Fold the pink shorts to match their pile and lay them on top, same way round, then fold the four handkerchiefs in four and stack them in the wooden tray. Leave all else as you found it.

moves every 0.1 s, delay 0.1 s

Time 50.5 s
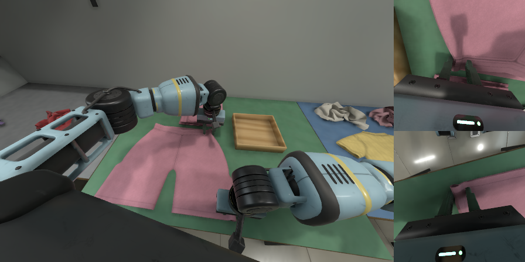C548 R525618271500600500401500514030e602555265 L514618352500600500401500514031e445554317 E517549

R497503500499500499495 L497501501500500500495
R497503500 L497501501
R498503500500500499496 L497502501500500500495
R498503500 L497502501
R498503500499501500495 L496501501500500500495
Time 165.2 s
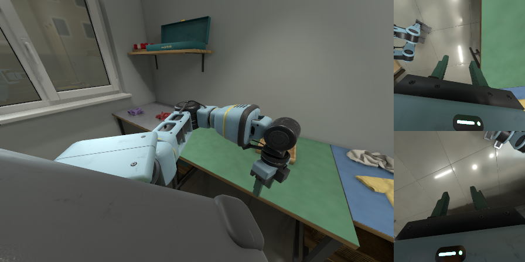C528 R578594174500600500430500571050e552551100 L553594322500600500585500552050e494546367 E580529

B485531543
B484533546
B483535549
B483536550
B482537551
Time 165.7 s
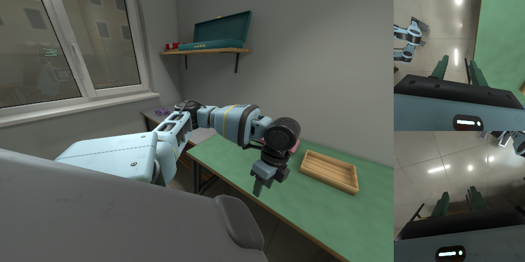C528 R578594174500600500430500571050e551551098 L553594322500600500585500552050e495546366 E580529

B482537551
B482536550
B483535549
B484534547
B485532544
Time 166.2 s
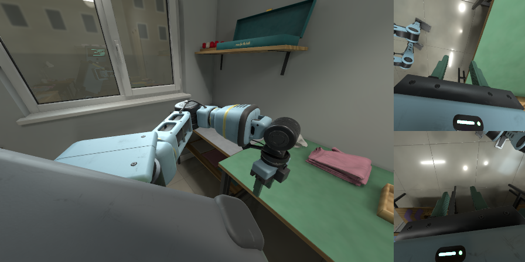C528 R578594174500600500430500571050e551550099 L553594322500600500585500552050e495546366 E580529

B486529540
B488526537
B490523532
B491519527
B493515521
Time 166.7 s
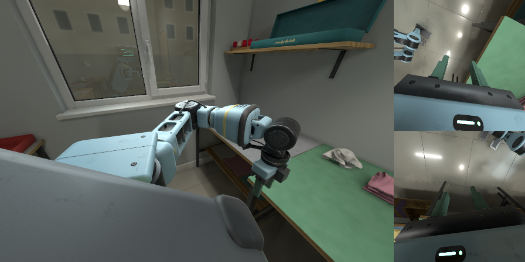C528 R578594174500600500430500571050e552550100 L553594322500600500585500552050e493546367 E580529

B495511515
B497507509
hold
B500502501
B500503501
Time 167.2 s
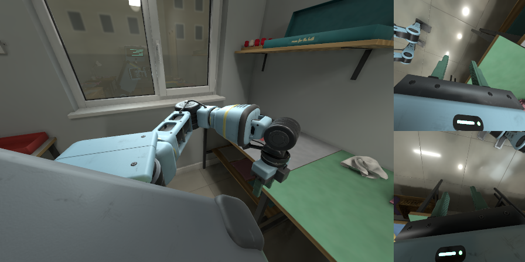C528 R578594174500600500430500571050e553550102 L553594322500600500585500552050e491546368 E580529

B500506502
B499508502
B499511503
B499513503
B499515504
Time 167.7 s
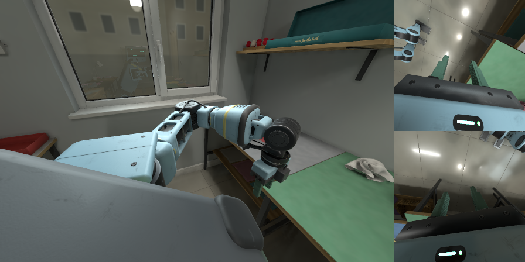C528 R578594174500600500430500571050e552551101 L553594322500600500585500552050e491546367 E580529

B498517505
B498519506
B498521506
B498522506
B498524507
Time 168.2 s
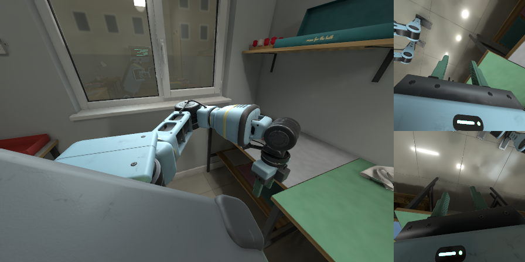C528 R578594174500600500430500571050e552551101 L553594322500600500585500552050e492546367 E580529

B498526507
B498528508
B497530508
B497532509
B497533509
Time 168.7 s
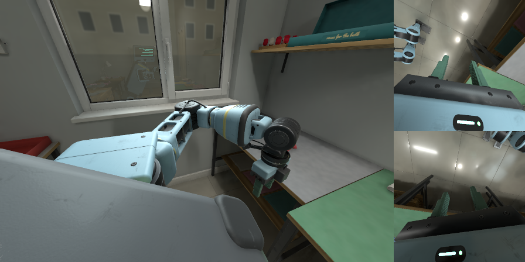C528 R578594174500600500430500571050e552550100 L553594322500600500585500552050e492546366 E580529

B497534510
B497535510
B497536510
B497537510
B496538511
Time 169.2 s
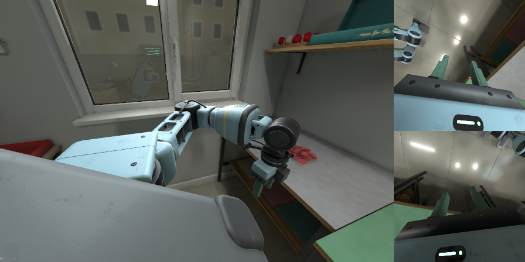C528 R578594174500600500430500571050e552551100 L553594322500600500585500552050e492546366 E580529

B496538511
B496539511
B497540511
B497540511
B496540512
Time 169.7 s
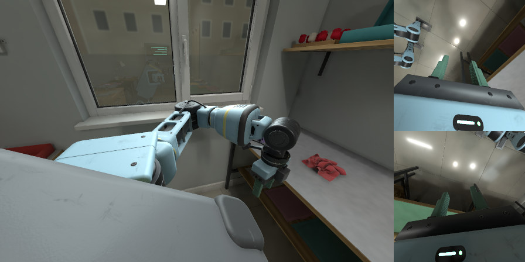C528 R578594174500600500430500571050e552551099 L553594322500600500585500552050e492546366 E580529

B496540512
B496541511
B496541511
B496540511
B497539511
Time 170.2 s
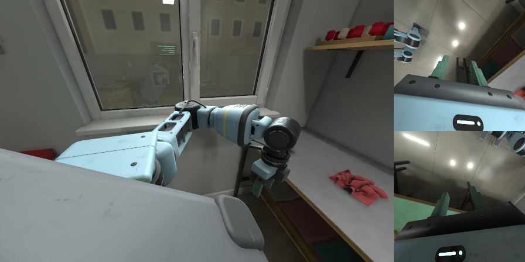C528 R578594174500600500430500571050e552550099 L553594322500600500585500552050e492546366 E580529

B497538511
B496538511
B496538511
B497537510
B497535510
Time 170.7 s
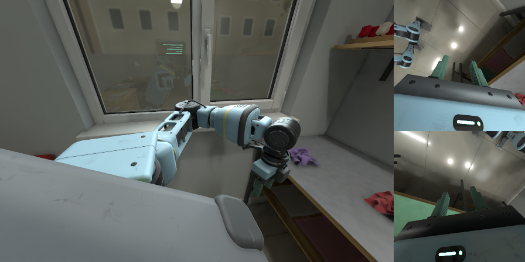C528 R578594174500600500430500571050e553551099 L553594322500600500585500552050e492546366 E580529

B497534510
B497533509
B497531509
B497530509
B498529508
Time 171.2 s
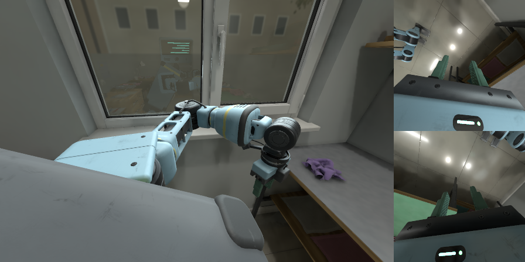C528 R578594174500600500430500571050e552550100 L553594322500600500585500552050e492546366 E580529

B498527507
B498525507
B498523507
B498521506
B498519505
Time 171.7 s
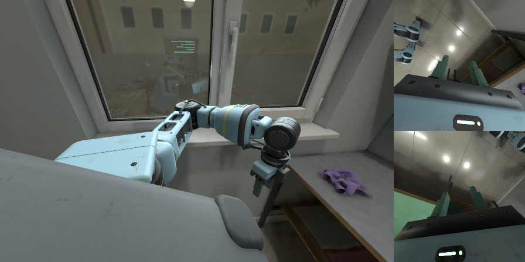C528 R578594174500600500430500571050e553550100 L553594322500600500585500552050e492546367 E580529

B498517505
B499515505
B499513504
B499511503
B499509502
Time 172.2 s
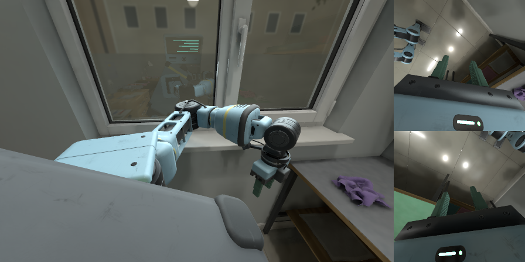C528 R578594174500600500430500571050e552550101 L553594322500600500585500552050e491546367 E580529

B500507502
B500504501
hold
hold
hold
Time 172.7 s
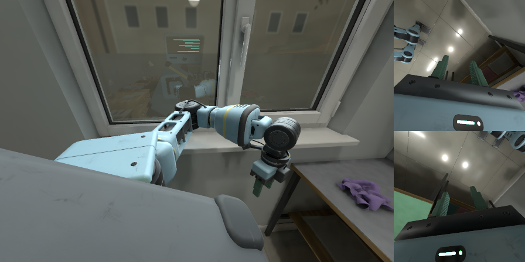C528 R578594174500600500430500571050e552550102 L553594322500600500585500552050e491546368 E580529

E489502
E467505
E436509
E404514
E377518
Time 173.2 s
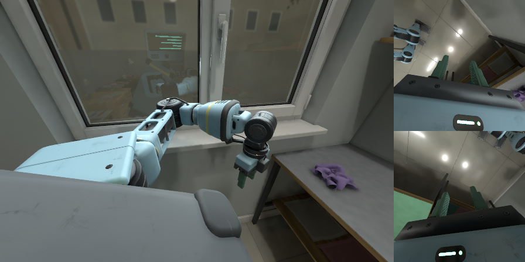C530 R586594188500600500419500558050e572550112 L537594330500600500576500565050e468545365 E570530

E357521
E346522
E346522
E355521
E374518
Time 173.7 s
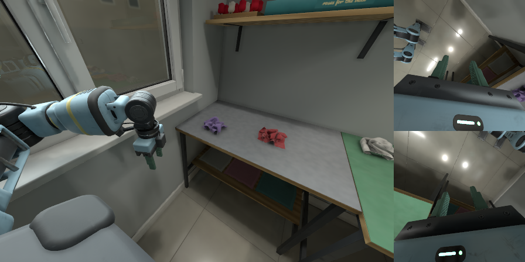C536 R588591261500600500401500485050e632547198 L455591328500600500508500600050e380543305 E526536

E400514
E434509
hold
hold
hold
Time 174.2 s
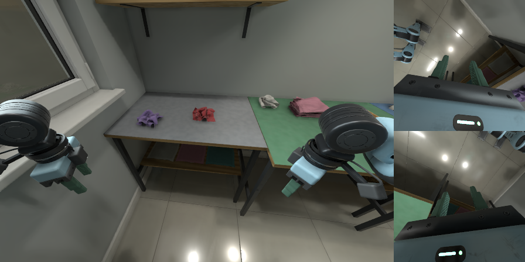C540 R566590297500600500417500444050e632546258 L416590301500600500465500594050e359541248 E501540

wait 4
E493498
E474489
E446477
E414463
E384450
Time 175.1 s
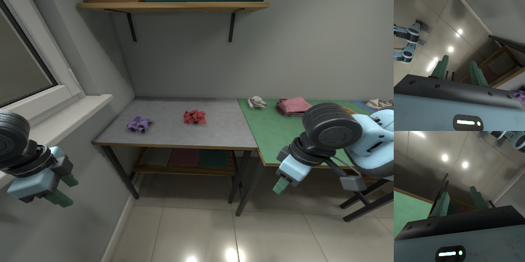C538 R559591303500600500423500436050e628547271 L410591292500600500456500590050e358542234 E495538

E362440
E349434
E345433
E351436
E367443
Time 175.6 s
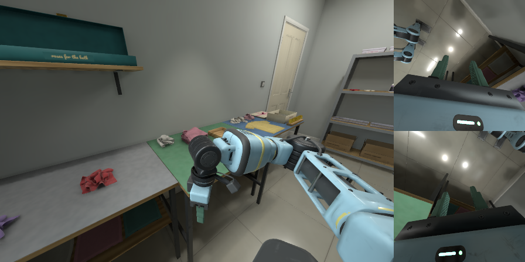C520 R495598322500600500484500401050e568554344 L390598215500600500408500538050e389549137 E454520

E392453
E423467
hold
hold
hold
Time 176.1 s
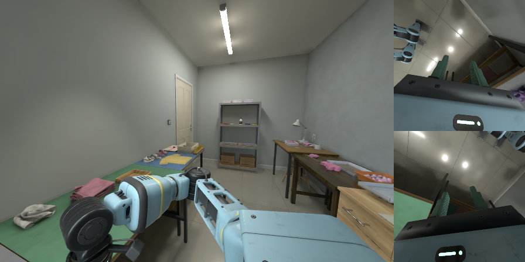C506 R445603305500600500539500408050e496560363 L413604159500600500401500484050e453555093 E422506

hold
hold
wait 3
B501501496
B501501489
B502502482
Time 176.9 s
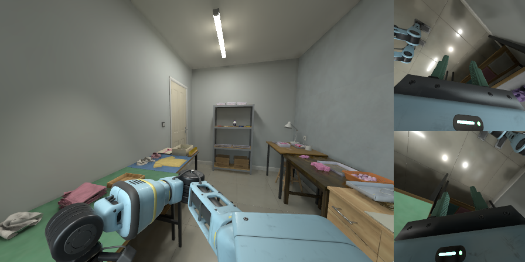C506 R443604304500600500541500409050e492560363 L414604157500600500402500481050e456555092 E420506

B503502475
B504503469
B505504463
B505504457
B506504451
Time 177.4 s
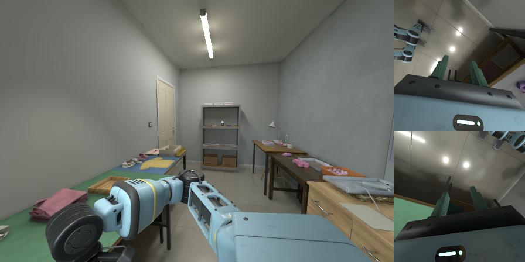C506 R443604304500600500541500409050e493560363 L414604157500600500402500481050e456555092 E420506

B507505446
B507506440
B508506435
B509506431
B509506428
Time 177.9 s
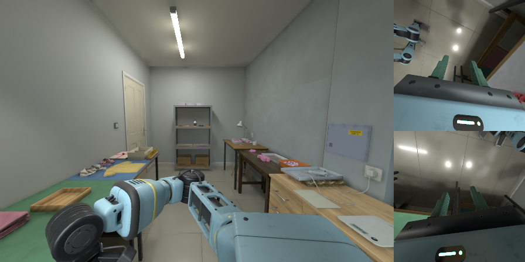C506 R443604304500600500541500409050e493560363 L414604157500600500402500481050e456555092 E420506

B509507425
B510507422
B510507420
B511507417
B511508416
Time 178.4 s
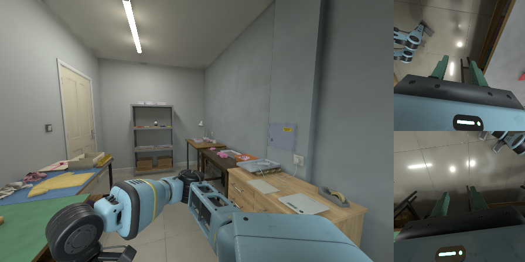C506 R443604304500600500541500409050e493560363 L414604157500600500402500481050e456555092 E420506

B511508415
B510507416
B510507416
B510507417
B511507419
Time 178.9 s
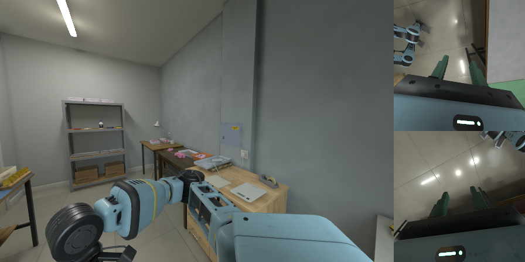C506 R443604304500600500541500409050e493560363 L414604157500600500402500481050e456555092 E420506

B510507421
B510507423
B509507426
B509507430
B508506434
